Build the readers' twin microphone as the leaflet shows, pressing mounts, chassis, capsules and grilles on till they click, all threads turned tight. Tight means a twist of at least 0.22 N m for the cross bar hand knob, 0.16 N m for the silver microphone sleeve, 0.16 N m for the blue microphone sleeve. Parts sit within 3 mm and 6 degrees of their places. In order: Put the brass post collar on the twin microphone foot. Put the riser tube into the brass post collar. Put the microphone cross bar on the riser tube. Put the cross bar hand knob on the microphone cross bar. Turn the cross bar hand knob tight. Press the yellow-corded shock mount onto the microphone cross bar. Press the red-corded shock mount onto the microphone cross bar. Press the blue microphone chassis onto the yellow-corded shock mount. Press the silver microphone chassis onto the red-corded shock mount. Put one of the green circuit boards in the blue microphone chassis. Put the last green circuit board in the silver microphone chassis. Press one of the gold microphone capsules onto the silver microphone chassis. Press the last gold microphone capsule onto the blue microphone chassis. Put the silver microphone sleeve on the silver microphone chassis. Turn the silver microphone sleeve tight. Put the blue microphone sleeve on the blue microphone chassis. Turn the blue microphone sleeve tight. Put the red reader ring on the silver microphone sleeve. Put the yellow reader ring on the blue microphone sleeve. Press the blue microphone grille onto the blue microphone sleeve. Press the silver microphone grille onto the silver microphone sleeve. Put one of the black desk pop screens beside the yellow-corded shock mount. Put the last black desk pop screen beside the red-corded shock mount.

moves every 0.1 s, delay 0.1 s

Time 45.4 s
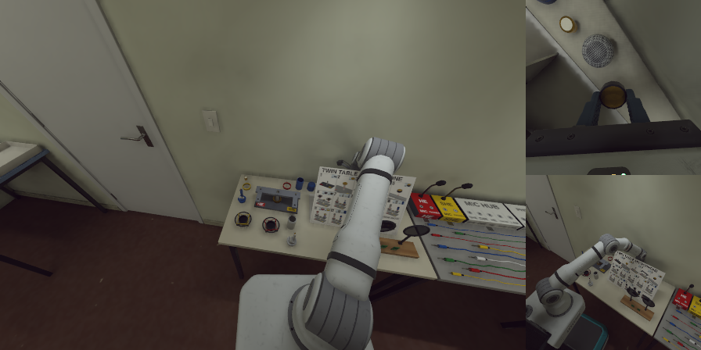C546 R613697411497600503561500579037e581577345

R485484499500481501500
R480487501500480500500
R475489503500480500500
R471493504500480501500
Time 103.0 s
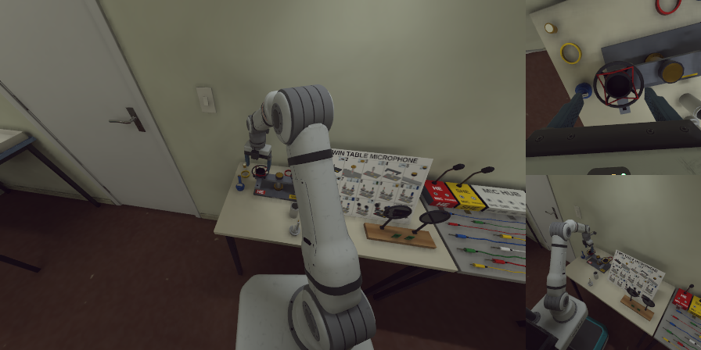C546 R490645402500600500592500460084e515538326

R478494497500522500484
R477501497500521500500
R476505497500521501488
R476509496500521501500
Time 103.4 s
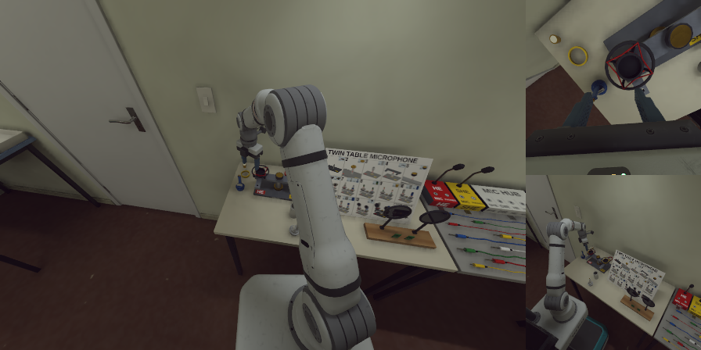C546 R481643401501600500575499434059e510539326

R477511497500522500490
R479513497500522500500
R481514498500522500500
R485511498500520501500
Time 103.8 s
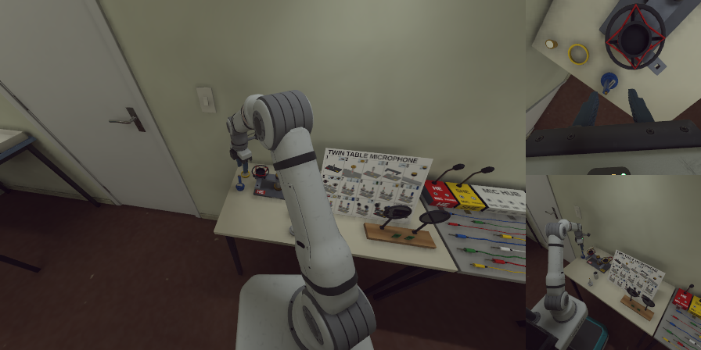C546 R472648400500600500551499414044e506542327

R489508499500518501500
R495504499500512500500
hold
hold
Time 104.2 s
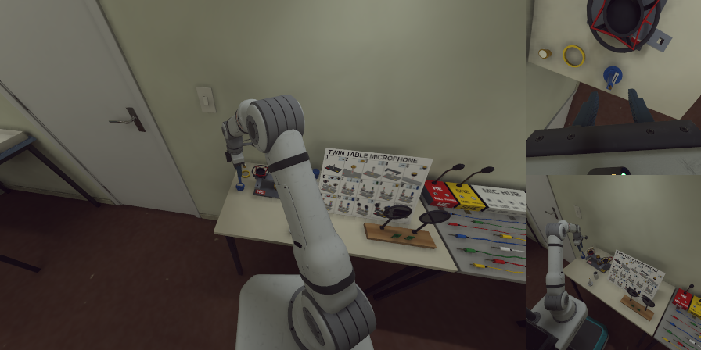C546 R468651399500600499532499405044e504544328

hold
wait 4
R500510500500503500500
R500522500500505501500
R500532501500504500500
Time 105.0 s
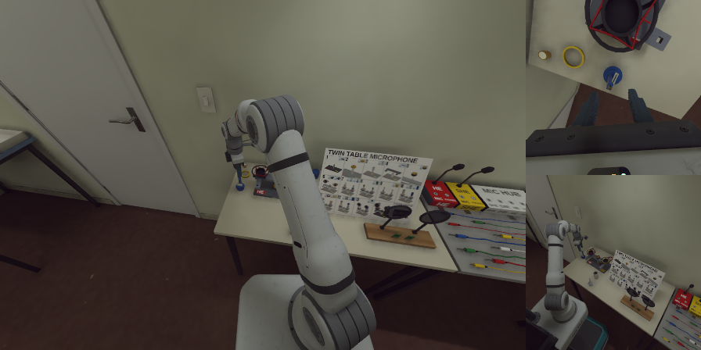C546 R468653399500600500530500404044e503545329

R500535501500502500500
R499536500
R500536500
R500532500
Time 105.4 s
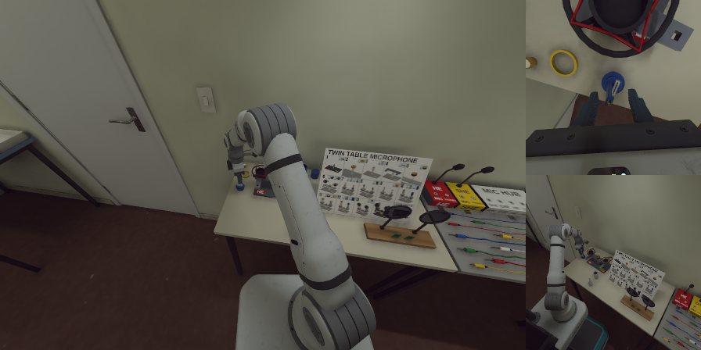C546 R468668399500600499527499404044e501552334

R500527500
R500515500
R500506500
hold
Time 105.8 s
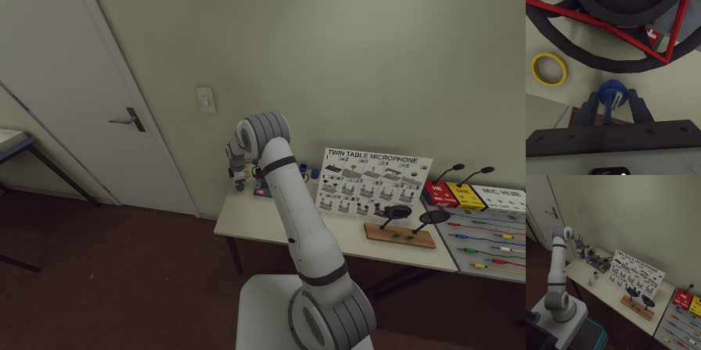C546 R468677399500600499527499404044e499556337

R500499499501500500478
hold
R500499500500500500500
R500500500
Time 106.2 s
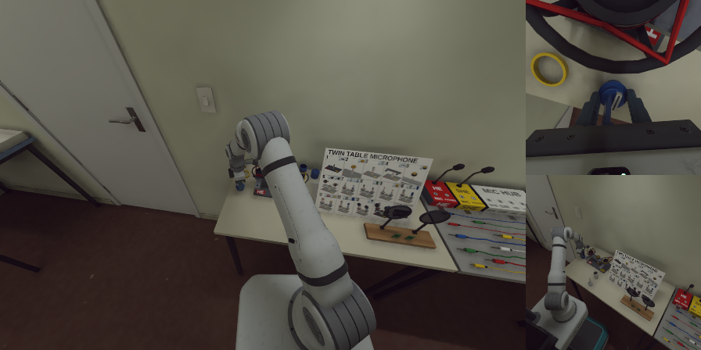C546 R468677399500600500527500404032e499556337

hold
hold
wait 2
R500490499
R501479497
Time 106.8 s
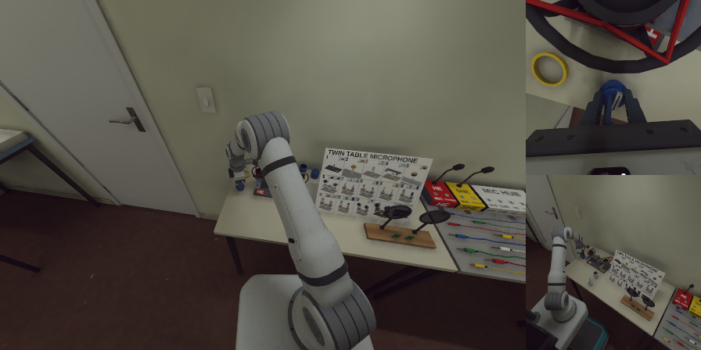C546 R468677399500600500527500404031e499555336

R505465491
R510457484
R516452480500501500500
R521454477
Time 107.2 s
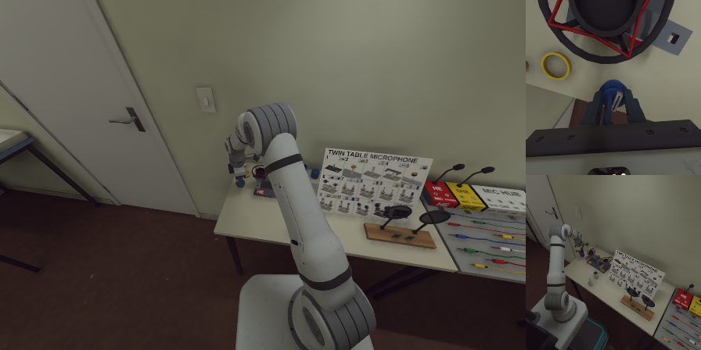C546 R471662395500600500527500404031e504543328

R527458477
R533462479
R541468484
R547475490
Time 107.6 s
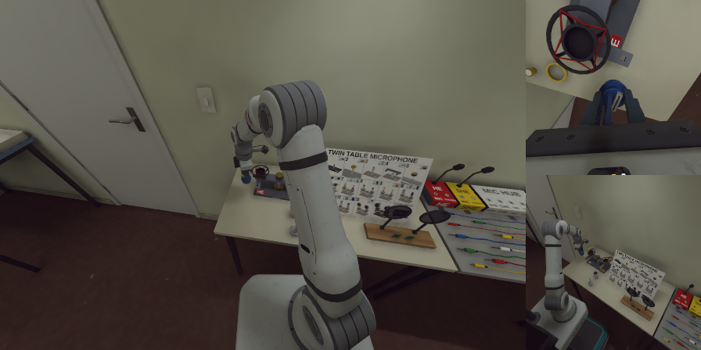C546 R482646386500600500526500403031e514530316

R552484497
R554491503
R555497507500501499500
R554500510
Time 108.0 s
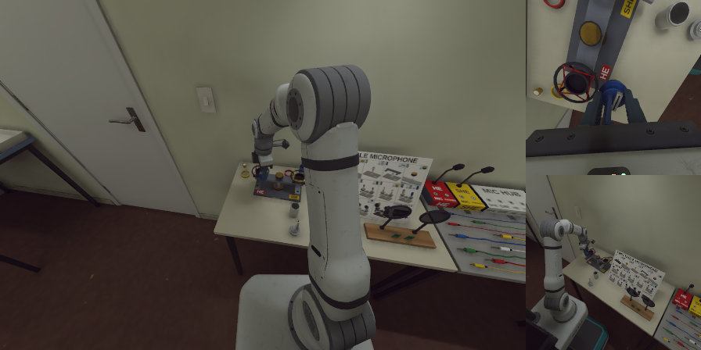C546 R504640386499600500526500403031e524526313

R554502511
R554502512
R554503511
R551502510
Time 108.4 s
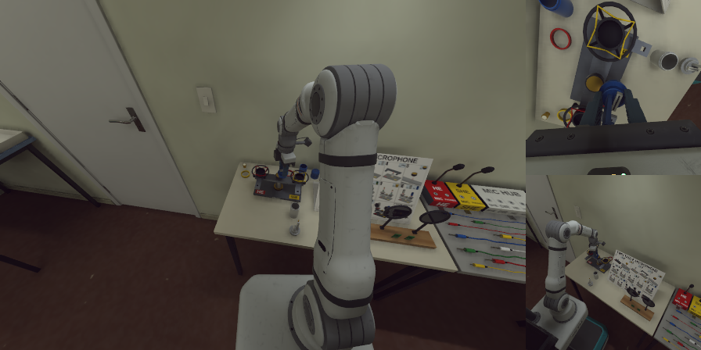C546 R526641390500600500525500403031e533527315

R541502508
R528502507
R514501504
hold
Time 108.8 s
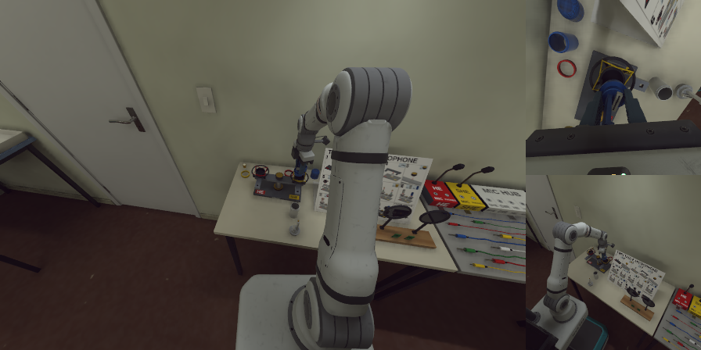C546 R541642394500600500525500403031e538529318

hold
hold
R500500500
hold
R500504500
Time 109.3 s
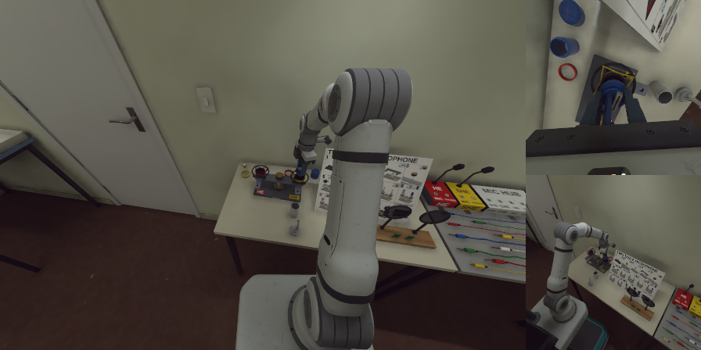C546 R541642394500600500525500403031e538529318

R500510500
R500515500
R500514500
R500511499
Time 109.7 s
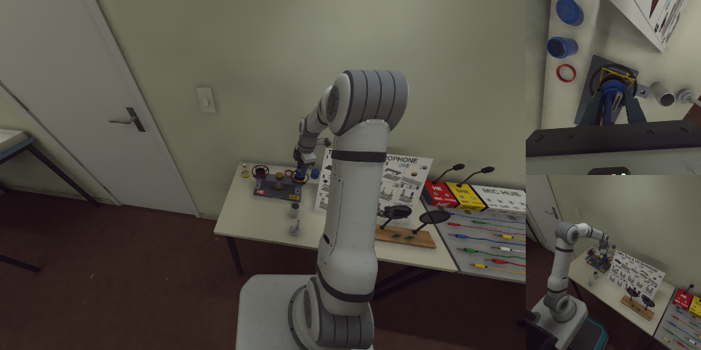C546 R541646394500600500525500403031e539530320

R500509500
R500509500500499500500
R500509500
R500509500
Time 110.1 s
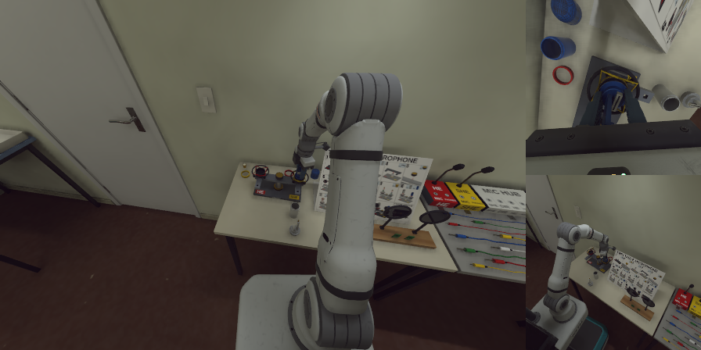C546 R541650394500600500526500403031e539532322

R500509499
R500513500
R500517500
R500518500
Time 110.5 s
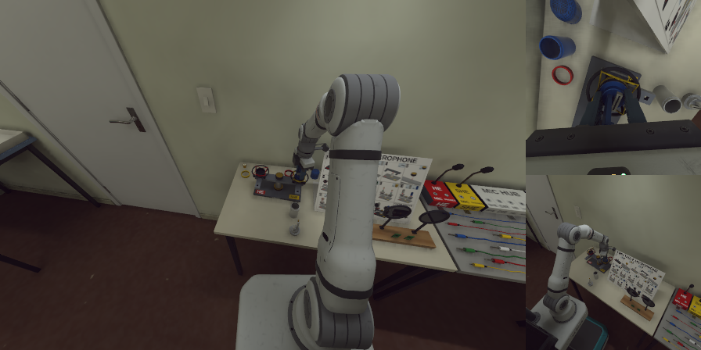C546 R541651395500600501526501403031e539532324

R500518499
hold
hold
R500508499
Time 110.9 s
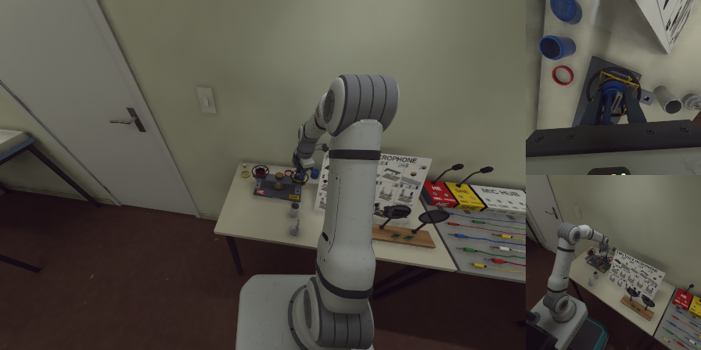C546 R541651395500600501526501403031e539532324

R500500499
R500498499
hold
hold
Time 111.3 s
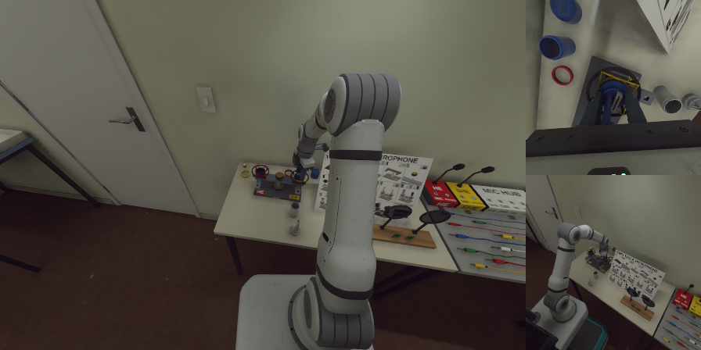C546 R541651394500600501526501403031e539532322

R500498499499500500510
hold
hold
hold
hold
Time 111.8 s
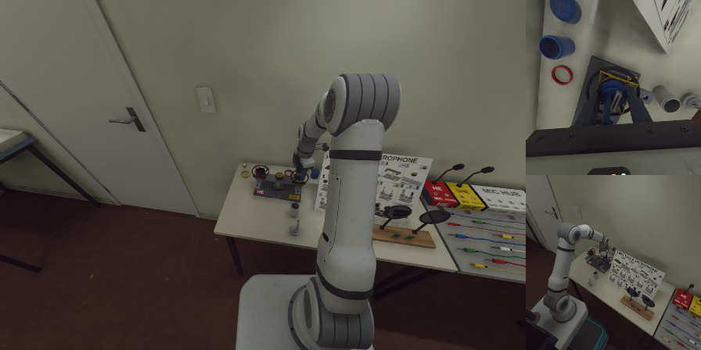C546 R541651394500600500526500403041e539532322

hold
hold
R500490500
R500479500
R500466500
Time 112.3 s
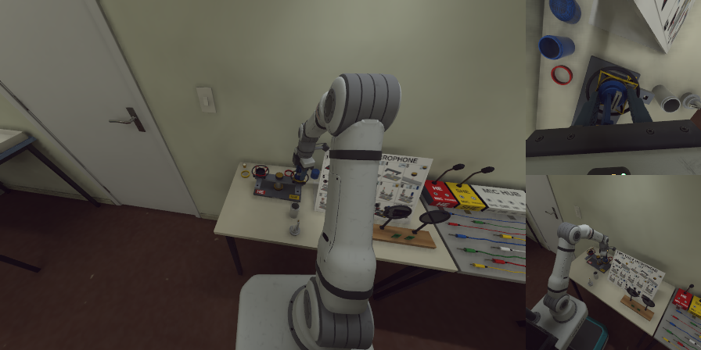C546 R541648394500600500526500403041e539530320

R500461500
R500464500
R500472498500501500500
R498480492500502500500
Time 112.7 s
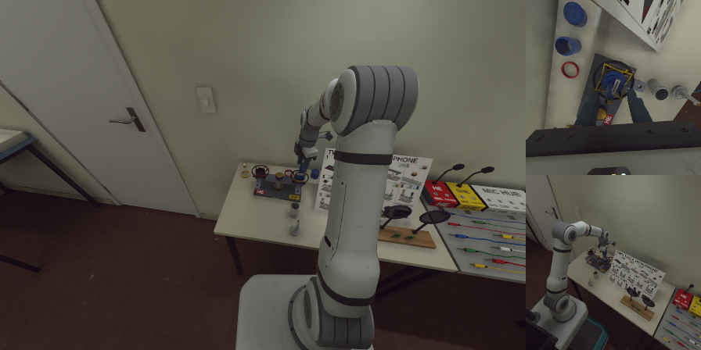C546 R541634394500600500526500403041e538526314

R496485483500503500500
R494488468500504500500
R492491456500505500500
R490497448500506500500
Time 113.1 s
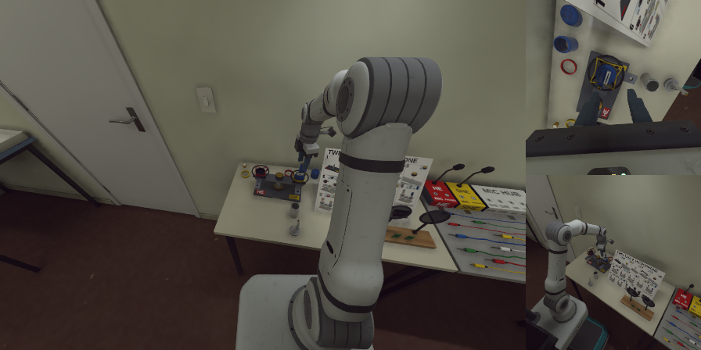C546 R539628385500600500521500402041e537520302

R490504447500507500503
R491514449499507501500
R493522452499507501500
R494530456499508500500
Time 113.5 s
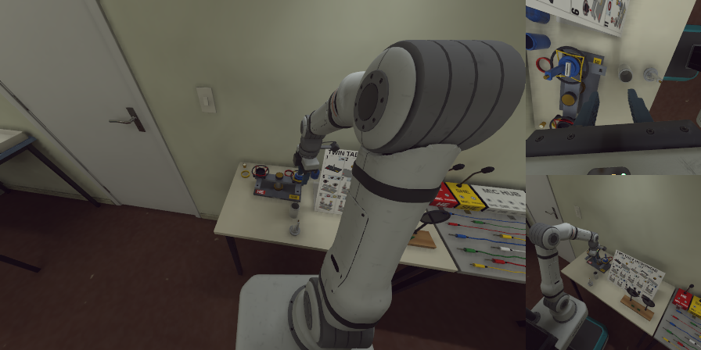C546 R536631364499600500512500401044e536515288

R494535458500509500500
R494535459500509500500
R494532460500508500500
R495525468499506500500
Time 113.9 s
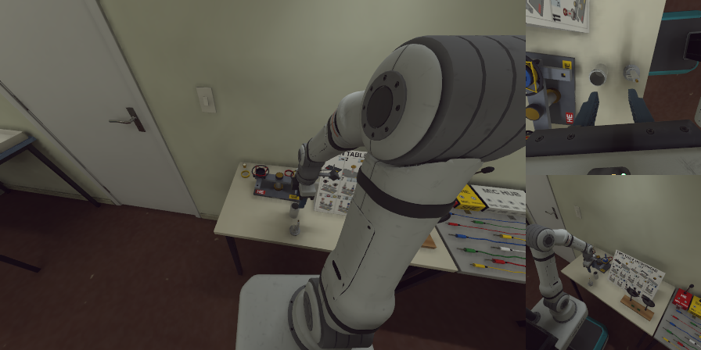C546 R534644346500600500500500400044e536514286

R496518477499504500500
R499509488
hold
R500500500
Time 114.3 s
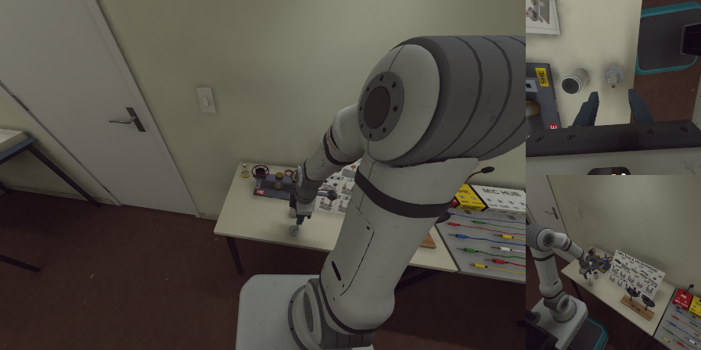C546 R532651338500600500495500400044e535515286

hold
R500502501
R500510501
R499521501
